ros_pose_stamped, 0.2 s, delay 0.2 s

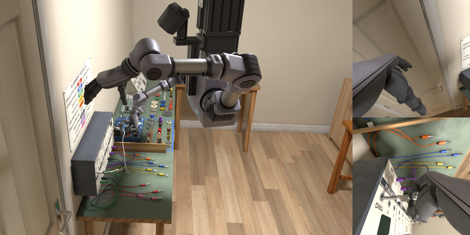R 401 -426 1035, 80 59 -7, -28 27 -92, 0, tips 15 36 107, 21 49 108, 5 45 63, -12 43 56, -28 40 50. L 503 367 1621, 13 -18 -98, -98 15 -16, 96, tips 15 12 123, 26 -105 124, 5 -106 125, -16 -106 122, -40 -102 103. Base. Camera 542 1415 2103, -23 -86 -47, -97 23 4
right_pose: {position: {x: 0.4012, y: -0.4255, z: 1.0350}, orientation: {x: -0.577, y: 0.450, z: -0.185, w: 0.656}}
right_gripper: {position: 0.0000}
right_thumb: {thumb_x: 0.0152, thumb_y: 0.0362, thumb_z: 0.1073}
right_index: {index_x: 0.0210, index_y: 0.0486, index_z: 0.1081}
right_middle: {middle_x: 0.0050, middle_y: 0.0448, middle_z: 0.0631}
right_ring: {ring_x: -0.0118, ring_y: 0.0432, ring_z: 0.0559}
right_little: {little_x: -0.0278, little_y: 0.0403, little_z: 0.0504}
left_pose: {position: {x: 0.5027, y: 0.3670, z: 1.6205}, orientation: {x: 0.642, y: -0.758, z: 0.111, w: 0.007}}
left_gripper: {position: 0.0960}
left_thumb: {thumb_x: 0.0150, thumb_y: 0.0120, thumb_z: 0.1231}
left_index: {index_x: 0.0259, index_y: -0.1054, index_z: 0.1244}
left_middle: {middle_x: 0.0050, middle_y: -0.1062, middle_z: 0.1253}
left_ring: {ring_x: -0.0161, ring_y: -0.1064, ring_z: 0.1217}
left_little: {little_x: -0.0397, little_y: -0.1020, little_z: 0.1032}
base: {forward: 0.0000, left: 0.0000, turn_left: 0.000}

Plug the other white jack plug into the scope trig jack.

right_pose: {position: {x: 0.4070, y: -0.4305, z: 1.0353}, orientation: {x: -0.579, y: 0.448, z: -0.182, w: 0.656}}
right_gripper: {position: 0.0001}
right_thumb: {thumb_x: 0.0174, thumb_y: 0.0470, thumb_z: 0.1026}
right_index: {index_x: 0.0200, index_y: 0.0390, index_z: 0.1017}
right_ring: {ring_x: -0.0117, ring_y: 0.0430, ring_z: 0.0551}
right_little: {little_x: -0.0276, little_y: 0.0404, little_z: 0.0503}
left_pose: {position: {x: 0.5028, y: 0.3671, z: 1.6206}, orientation: {x: 0.642, y: -0.758, z: 0.111, w: 0.007}}
base: {forward: 0.0000, left: 0.0001, turn_left: 0.000}
